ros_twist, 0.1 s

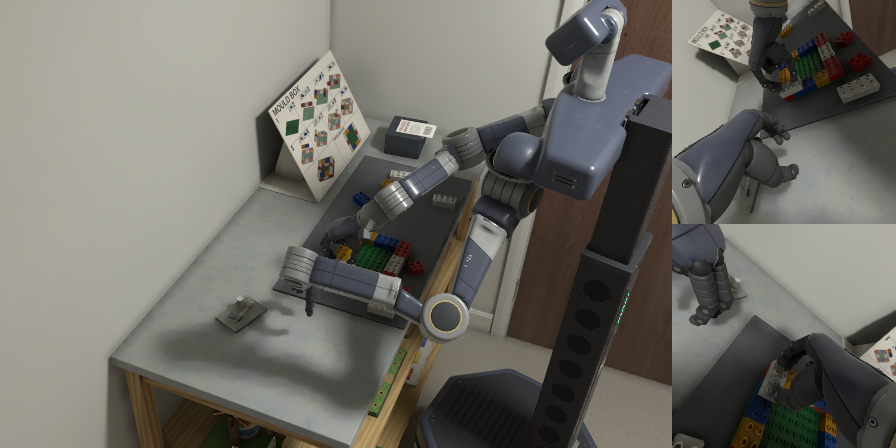R 442 270 72, 1 1 -100, 98 19 1, 30, tips 13 25 124, 24 70 125, 6 70 125, -10 40 66, -22 39 60. L 410 440 80, 0 0 -100, -50 87 0, 39, tips 15 -20 125, 23 -74 125, 7 -74 125, -10 -40 66, -21 -39 60. Base. Camera -301 1441 1269, 43 -66 -62, -83 -56 3

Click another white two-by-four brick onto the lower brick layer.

right_twist: {linear: {x: -0.002, y: 0.005, z: 0.021}, angular: {x: 0.00, y: 0.00, z: 0.00}}
right_gripper: {position: 0.039}
right_thumb: {thumb_x: 0.000, thumb_y: 0.000, thumb_z: 0.000}
right_index: {index_x: 0.000, index_y: 0.000, index_z: 0.000}
right_middle: {middle_x: 0.000, middle_y: 0.000, middle_z: 0.000}
right_ring: {ring_x: 0.000, ring_y: 0.000, ring_z: 0.000}
right_little: {little_x: 0.000, little_y: 0.000, little_z: 0.000}
left_twist: {linear: {x: 0.002, y: -0.014, z: -0.002}, angular: {x: 0.00, y: 0.00, z: 0.00}}
left_gripper: {position: 0.039}
left_thumb: {thumb_x: 0.000, thumb_y: 0.000, thumb_z: 0.000}
left_index: {index_x: 0.000, index_y: 0.000, index_z: 0.000}
left_middle: {middle_x: 0.000, middle_y: 0.000, middle_z: 0.000}
left_ring: {ring_x: 0.000, ring_y: 0.000, ring_z: 0.000}
left_little: {little_x: 0.000, little_y: 0.000, little_z: 0.000}
cmd_vel: {linear: {x: 0.000, y: 0.000}, angular: {z: 0.00}}
